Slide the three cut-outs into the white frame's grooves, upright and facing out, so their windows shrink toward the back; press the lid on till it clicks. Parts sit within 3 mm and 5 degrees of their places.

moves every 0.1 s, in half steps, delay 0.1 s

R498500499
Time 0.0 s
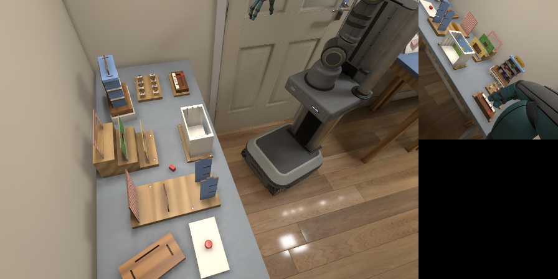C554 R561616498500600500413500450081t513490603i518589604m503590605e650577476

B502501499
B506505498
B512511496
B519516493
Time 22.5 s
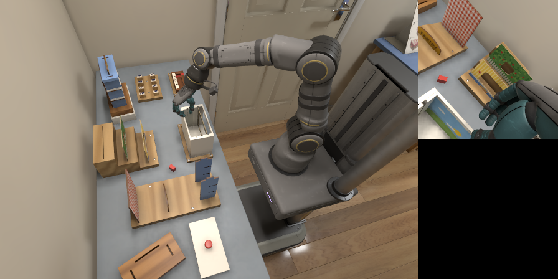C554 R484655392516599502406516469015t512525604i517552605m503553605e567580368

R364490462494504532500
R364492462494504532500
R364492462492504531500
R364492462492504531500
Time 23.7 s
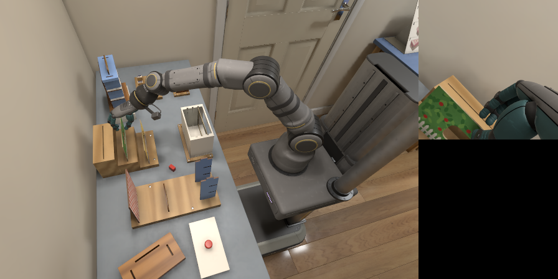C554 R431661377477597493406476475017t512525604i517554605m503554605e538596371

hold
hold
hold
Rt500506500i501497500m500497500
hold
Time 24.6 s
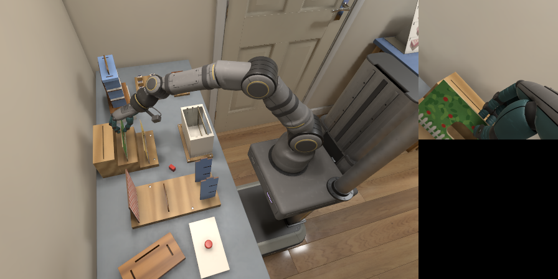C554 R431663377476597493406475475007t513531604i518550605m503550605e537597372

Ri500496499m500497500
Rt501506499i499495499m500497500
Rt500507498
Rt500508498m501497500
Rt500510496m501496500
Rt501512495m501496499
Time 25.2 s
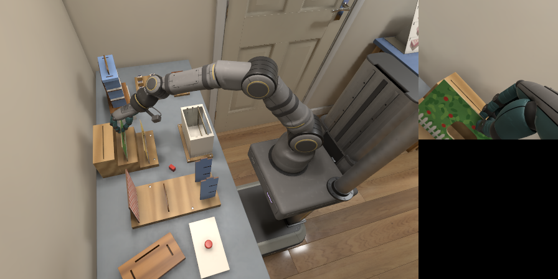C554 R431663377476597493406475475000t514538603i518548605m504548607e537597372

Rt501511495i500495498m500494498
Rt500510495
R500488500
R502464501
R509434504
R524408505
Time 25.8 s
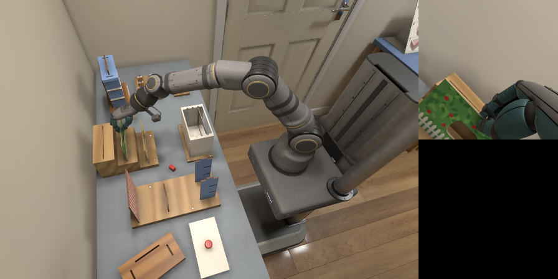C554 R431661377476597493406475475000t513538603i518548605m504548607e538596372

R547400513
R574410519500498500500
R597430527502496501500
R615452530503494499500
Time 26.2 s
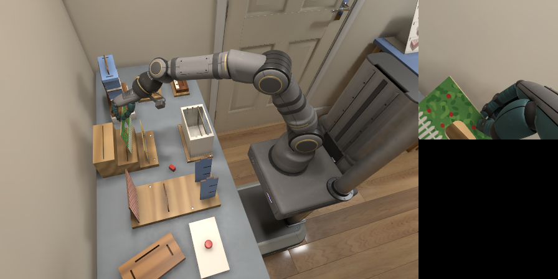C554 R437646379476597494407475475000t514538603i518549605m504547607e546590370

R623466533504494500500
R627476532504492500500
R629482533
R631486534503494499500
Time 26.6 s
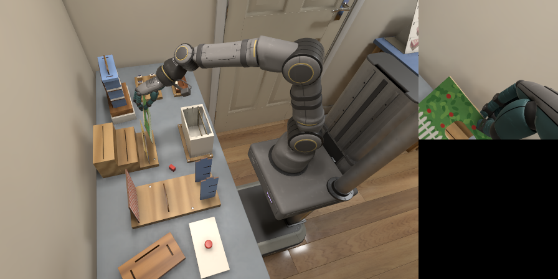C554 R457639384475597495408475471000t514538603i518549605m504547607e562581370

R631492534
R630498536
R618504533501498498500
R601506528
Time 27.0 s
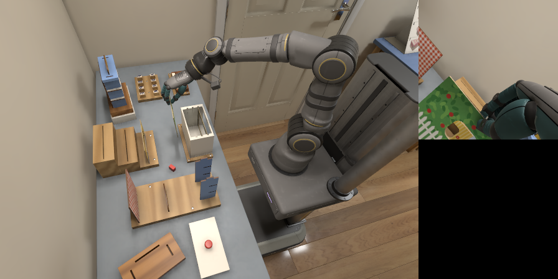C554 R478637390475597495408475469000t514538603i518549605m504547607e579578367

R572506519
R541504510
hold
hold
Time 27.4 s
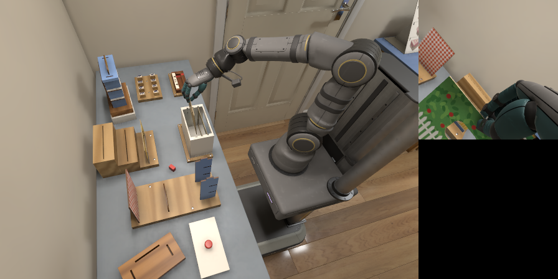C554 R492638393475597495409475468000t514538603i518549605m504547607e589578365

hold
hold
R500504500502496505500
R501506498504494512500
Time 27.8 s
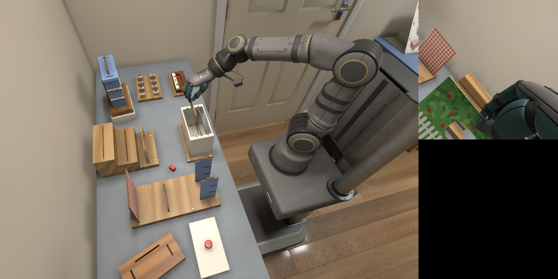C554 R493638394476597495408475468000t514538603i518549605m504547607e589578365

R503508499504492517500
R503510499504492517500
R502510501504494512500
R500512500
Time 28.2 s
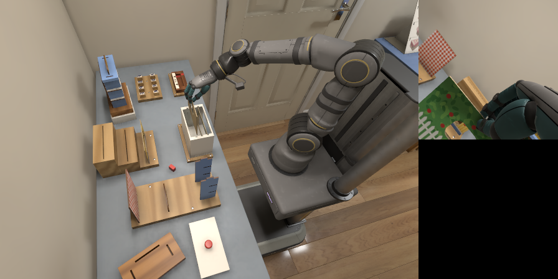C554 R493639393468595496412468464000t514538603i518549605m504547607e590578365

R500514500
R498516499
R500514496
R500512494
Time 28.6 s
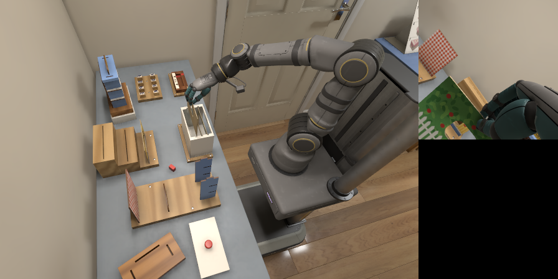C554 R493642393466594497413467463000t514538603i518549605m504547607e590578365

R499514497498500499500
R497520503494500500500
R495530511490500498500
R494536515488500497500
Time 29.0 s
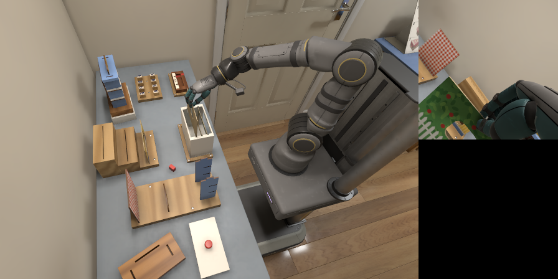C554 R493644393466594495413467463000t514538603i518549605m504547607e589578365

R495528513
R497516507494500498500
hold
hold
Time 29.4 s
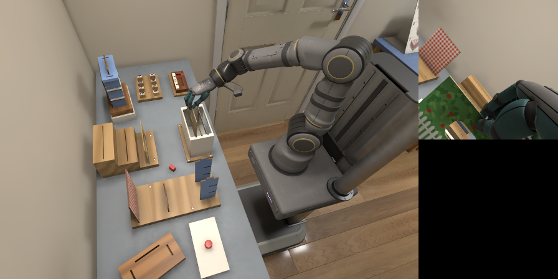C554 R493649395467594491413466465000t514538603i518549605m504547607e584577367

hold
R498530499497500507500
R500562500495500517500
R502594501492500525500
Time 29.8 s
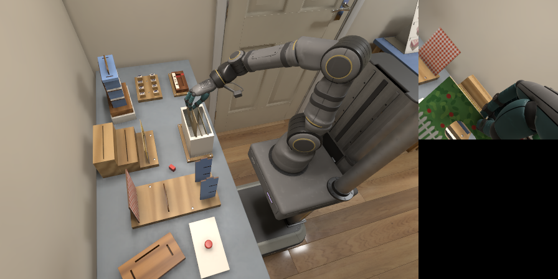C554 R493651394465593489414464465000t514538603i518549605m504547607e583577368

R502604501492500529500
R501596503495500524500
R501576503497502518500
R501546503
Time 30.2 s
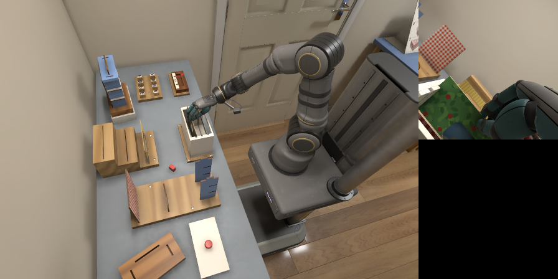C554 R493666394453587485420451466000t514539602i518549605m504547607e569579373

hold
R499508502
hold
hold
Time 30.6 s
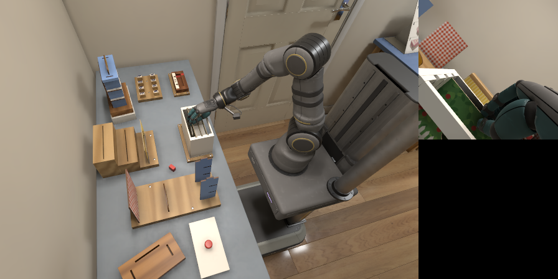C554 R493671395450585485421448467000t514539602i518549605m504547607e563582375

hold
R500502500t499500500i500497499m500499499
R498504499t500499500i500499500m500499500
Ri500501500m500501500
Rt500499500i500502500m500501500
R500496500t500498500i500502500m500502500
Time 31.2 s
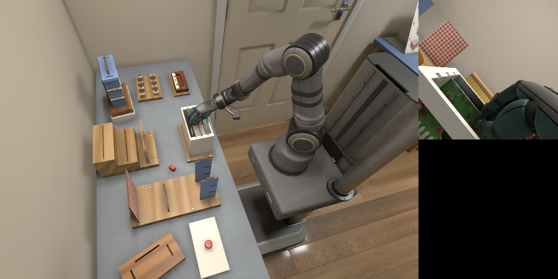C554 R493671395450585485421448467000t514537603i518550606m503548607e563582375

R500488500t500497500i500503500m500503500
R497466501t499491501i500505500m500507499
R488444497502500496500t499491501i500503499m500505498
R460426488503502486500t499492501i500501499
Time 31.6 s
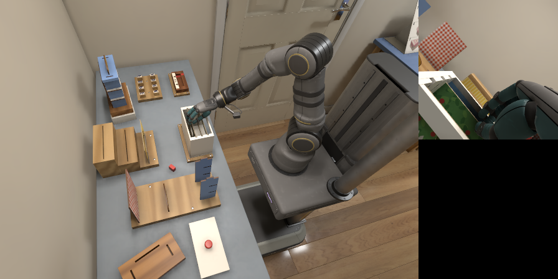C554 R493668395450585485421448467009t513532603i518554606m503553607e564581375

R427422477506504474500t500495501
R396442469508508464500t500497501
R374470464510510459500
R361496461511510457500m500499500
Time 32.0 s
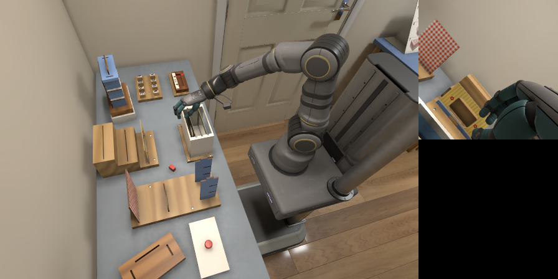C554 R481658391463592489414462467017t513526604i518554605m503555605e571579370

R355512458511510457500
R355520458511512457500
R362528461510512459500
R390544468509508467500
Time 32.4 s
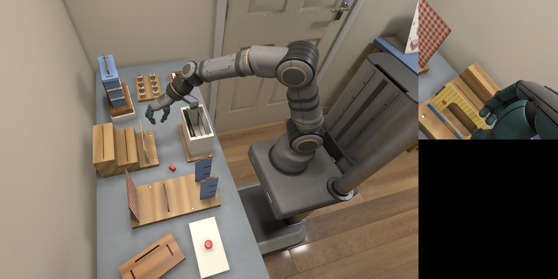C554 R459659385487599496405486471017t513525605i518554605m503554605e557583368

R425562478507506477500
R460572488
R481568494
R492548499
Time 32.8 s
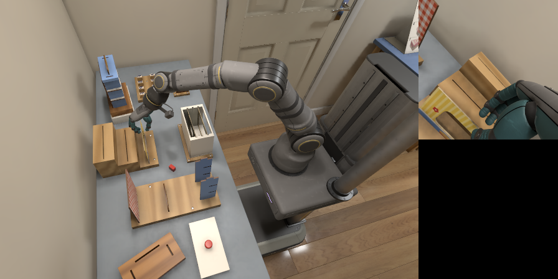C554 R447669382500600500404500474017t513525605i518554605m503554605e541593365

R497526501
hold
hold
hold
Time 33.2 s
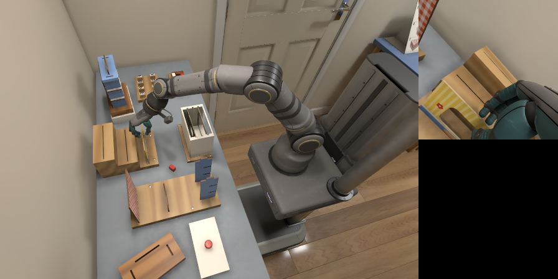C554 R447673382500600500403500474017t513525605i518554605m503554605e538595366

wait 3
Re499500491
hold
R501500498
hold
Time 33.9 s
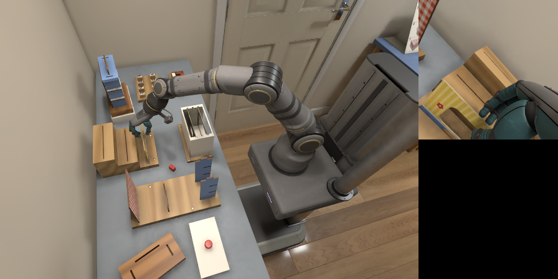C554 R447673382500600500403500474017t513525605i518554605m503554605e538595365

hold
hold
Rt500505500i500497500m500497500
hold
Rt500506500i500497500m500497500
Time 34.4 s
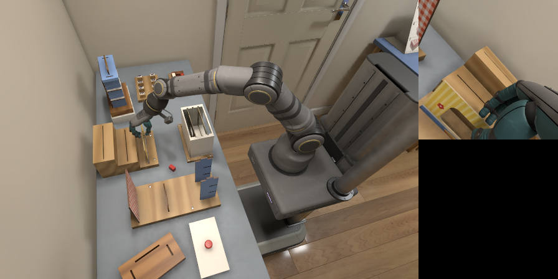C554 R447674381500600500403500474014t513527605i518553605m503553605e538595365

Rt501507499i500496500m500496500
Rt501507499i500496500m500496500
Ri500495499m500496499
Ri499494498m500495498
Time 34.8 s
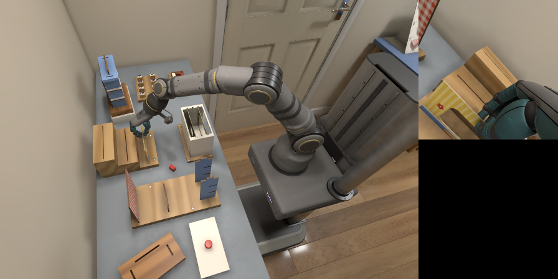C554 R447674381500600500403500474002t513534604i518549605m503548605e538595365

Rt500502499i499494498m500495498
Rt500504499i499494498m500495498
Rt500505498i500494498m500495498
Rt500507497i500494497m500495498
Rt500508497i500494497m501495498
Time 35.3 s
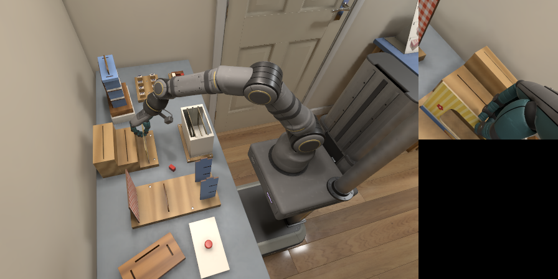C554 R447674381500600500403500474000t513534604i518545604m503545604e538595365

Rt501511496m501495498
hold
R502486501
R504462502
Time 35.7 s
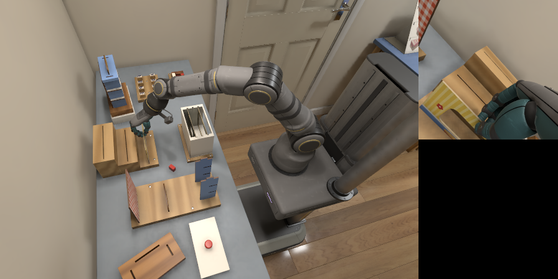C554 R447674381500600500403500474000t513534604i518544603m504544604e538595365

R519436506500498500500
R545416512502498501500
R572408520503496499500
R588402523503494499500
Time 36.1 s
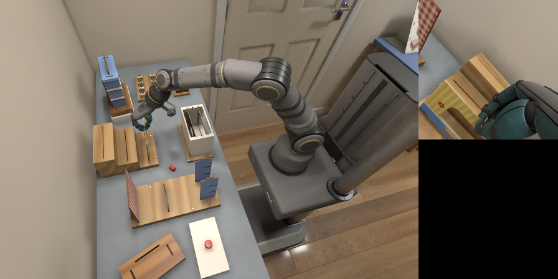C554 R451663383500600501404500473000t513534604i518544603m504544604e542592364

R593400525503494499500
R595400526503494499500
R600408525503494499500
R607418528503494499500
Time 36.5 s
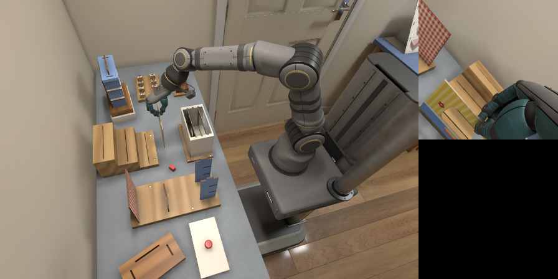C554 R466647387499600502405500470000t513534604i518544603m504544604e558582365

R616438532
R624462535
R620482534
R605496530
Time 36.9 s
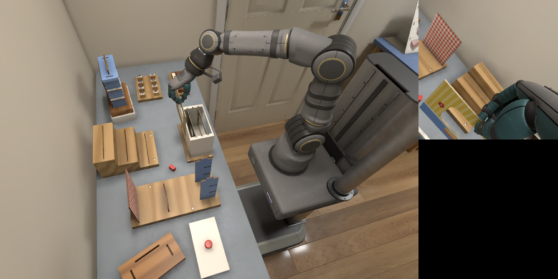C554 R485638392499600503405500468000t513534604i518544603m504544604e576578368

R575502522
R543504511
hold
hold
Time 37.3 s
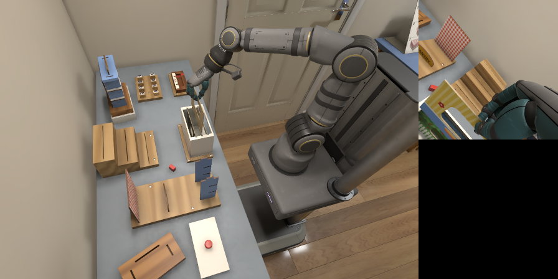C554 R497638395499600503405500468000t513534604i518544603m504544604e589578369

hold
hold
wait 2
R496500500
hold
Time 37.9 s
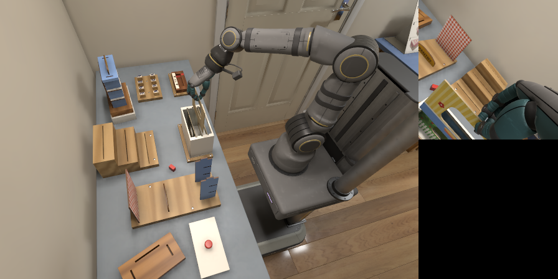C554 R497638395500600503405501468000t513534604i518544603m504544604e590578369

hold
hold
hold
R498506495507502499500
R497510490513502499500
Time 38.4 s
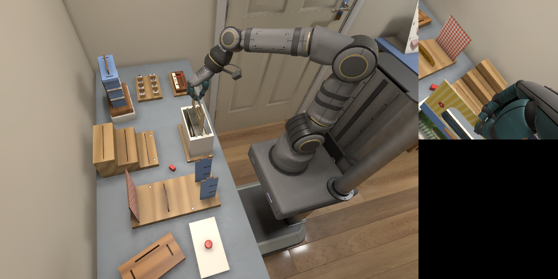C554 R497638395500600503405501468000t513534604i518544603m504544604e589578369

R497512490
R498512495
R498514499
R498516499
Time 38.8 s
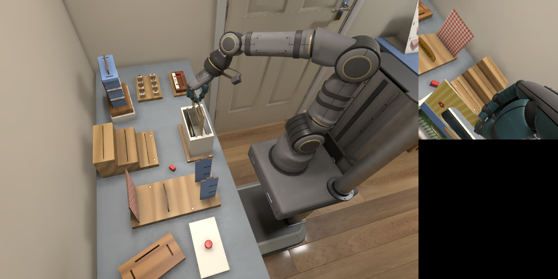C554 R497639394500600509405503469000t513534604i518544603m504544604e591578369

R499516497
R500514494
R499514497498502499500
R498518504494502498500
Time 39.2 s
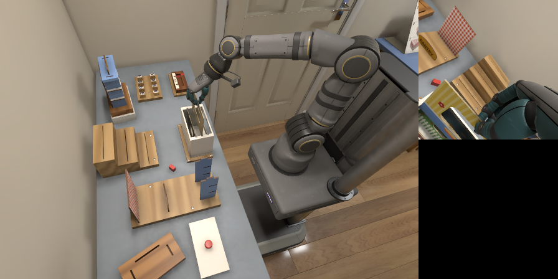C554 R497642393500600509405503469000t513534604i518544603m504544604e590578369

R495528511491500496500
R494534515489500495500
R495528513
hold
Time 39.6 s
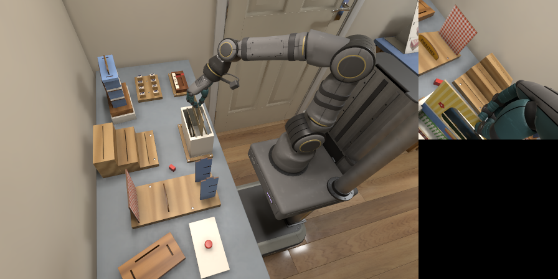C554 R497646394502600505405503469000t513534604i518544603m504544604e587577369

hold
hold
hold
R498530499498500504500
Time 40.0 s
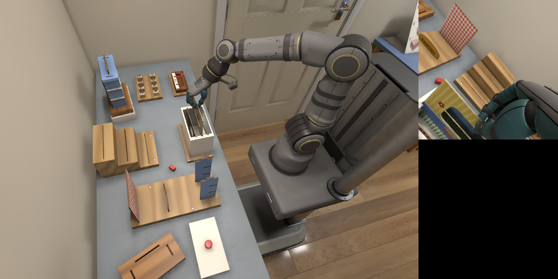C554 R497648395502600503405503469000t513534604i518544603m504544604e585577369

R498560499498500506500
R500590500496500509500
R500602500498500510500
R502594501499500508500
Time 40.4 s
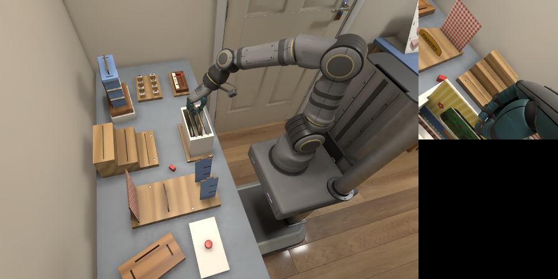C554 R496658395499600501405499469000t513534604i518544603m504544604e582577369

R501574503500500506500
R499546502
R499522502
hold
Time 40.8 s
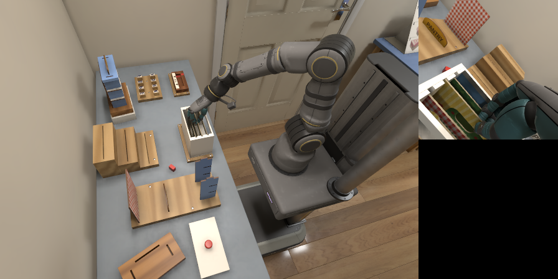C554 R496669395495600501405496469000t513534604i518544603m504544604e574578369

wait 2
R498502499t499502499i499497499m500500499
R498504499t500501500i500499500m500500499
Rt500499500i500501500m500501500
Rt500499500m500501500
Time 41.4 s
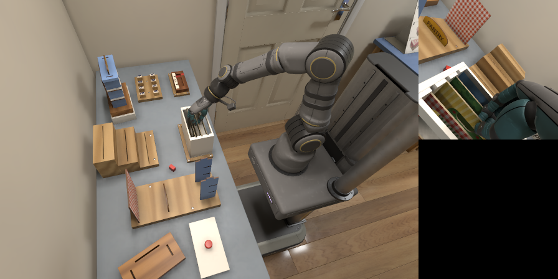C554 R497670395495600501405496469000t513533604i518545604m504545604e574578368

R498496499t500499500i500502500m500502501
R498488499t500498500i500503500m500503500
R498466499t500494500i500507501m500507501
R501446492t500488500i500513501m500513500
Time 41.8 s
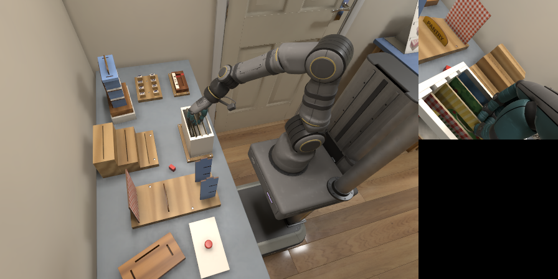C554 R496670395495600501405496469003t513532604i518547604m504547605e574578369

R503432460t500483500i500518501m500513500
R507428425i500514501m500513500
R509434393i500507501
R511440377
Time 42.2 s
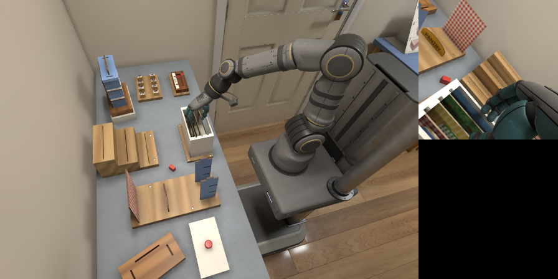C554 R497660390495600501405496469032t513517604i518563605m504560605e584577369

R513448367499500497500
R515454363
R513460361
R513466361
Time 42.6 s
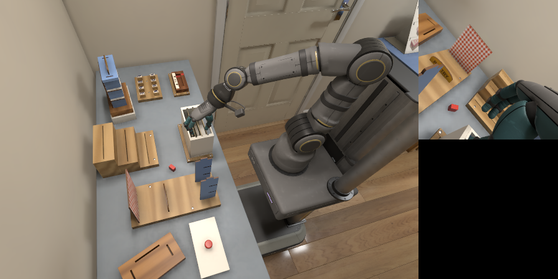C554 R499651369496600501405497469039t513514604i518565606m504565605e597579368

R514472359497500497500
R515480357
R515492357
R515508357
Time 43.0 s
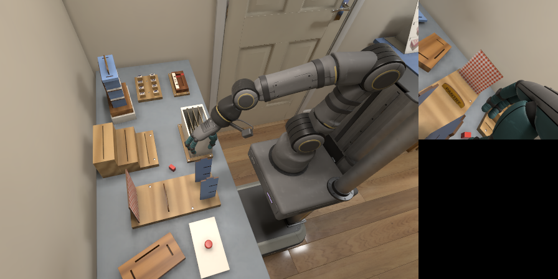C554 R501646346497600501405498469039t513514604i518565606m504565605e602580364

R515528362497500497500
R515548368
R514572380
R513586393
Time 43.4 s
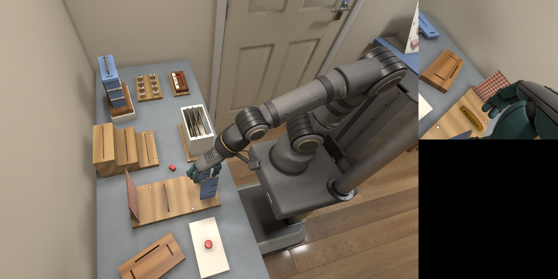C554 R504649323498600501405499469039t513514604i518565606m504565605e599579360

R510580418
R509564441496500498500
R507550457
R506544464
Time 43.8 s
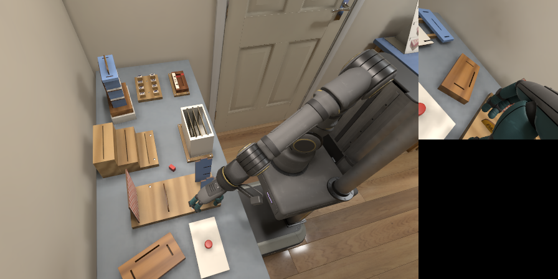C554 R506662309499600501405499469039t513514604i518565606m504565605e590578355

R503540467
R504540463
R504546458
R506556453
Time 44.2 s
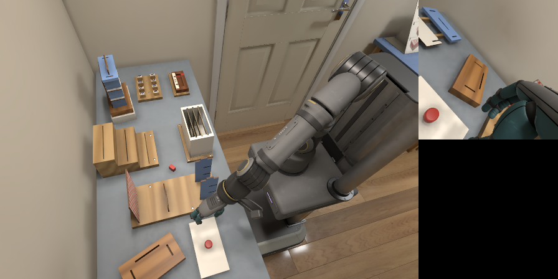C554 R507669303499600500405499469039t513514604i518565606m504565605e583578352

R507564451
R507566451
R507564455
R505548465499500497500
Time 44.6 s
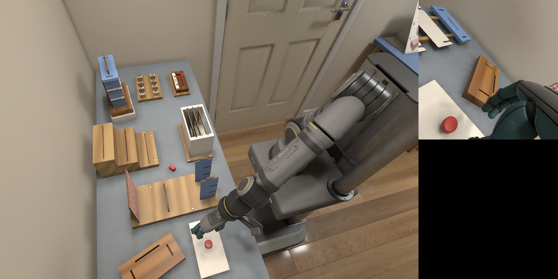C554 R508678295499600500405499469039t513514604i518565606m504565605e583582339

R503530482
hold
hold
hold
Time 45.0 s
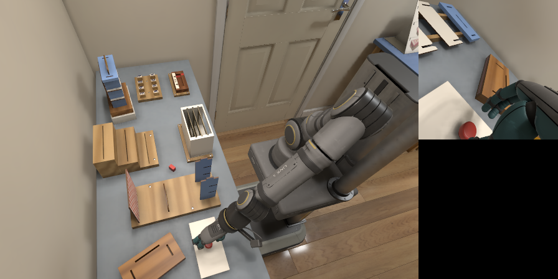C554 R509685290500600500405500469039t513514604i518565606m504565605e582585332

hold
hold
R499498502
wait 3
R500520504t500502500i499498499
R500538504t500506499i499496499m500499500
R500552504t500502500i500499500
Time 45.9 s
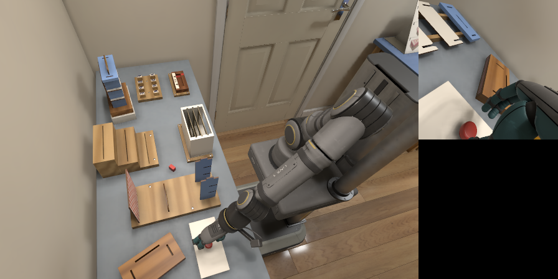C554 R509685290500600500405500469038t513514604i518565606m504565605e582586332

R499552502t500504500i500498500
R499536502t500498500i500501500m499499500
Rt500498500
R499506502i500501500
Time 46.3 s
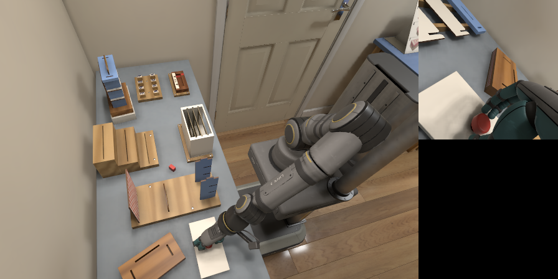C554 R509693291500600500405500469033t513518604i518562605m504564605e581589326

hold
hold
hold
Rt500506501i501497501m500497501
hold
